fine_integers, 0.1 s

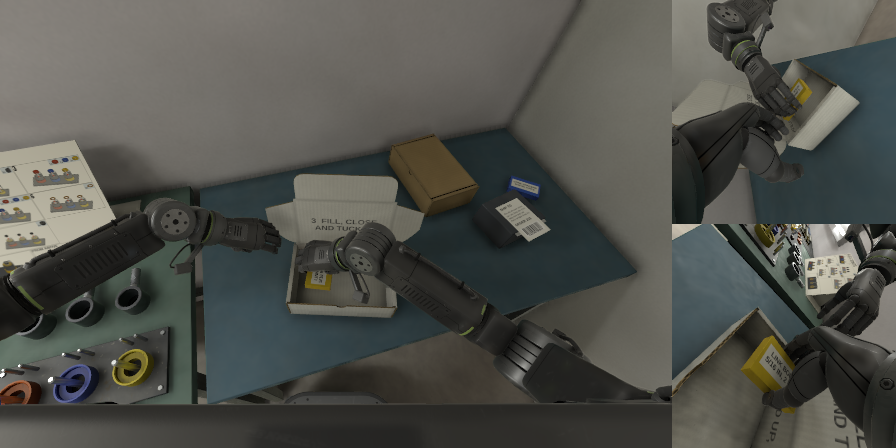R 412 37 91, 25 -1 -97, 10 99 1, 51, tips 13 6 105, 17 70 105, 3 70 105, -10 70 102, -23 66 92. L 441 164 132, 27 -11 -96, 4 99 -10, 44, tips 13 -11 104, 18 -67 105, 3 -67 105, -10 -68 102, -23 -69 92. Base. Head 0 56. Camera 125 2 703, 56 0 -83, 0 -100 0
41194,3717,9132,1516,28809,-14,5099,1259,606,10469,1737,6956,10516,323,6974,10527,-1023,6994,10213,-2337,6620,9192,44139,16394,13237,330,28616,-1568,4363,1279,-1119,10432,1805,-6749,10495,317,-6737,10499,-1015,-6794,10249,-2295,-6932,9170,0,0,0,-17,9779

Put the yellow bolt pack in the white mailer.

41282,4012,3882,1219,28837,111,3619,1302,2220,10362,1734,6169,10449,339,6491,10499,-1010,6844,10199,-2339,6604,9193,44117,16374,13247,332,28614,-1563,4375,1348,-1077,10428,1809,-6752,10493,321,-6744,10497,-1013,-6810,10251,-2289,-6949,9167,1,-4,1,-9,9779
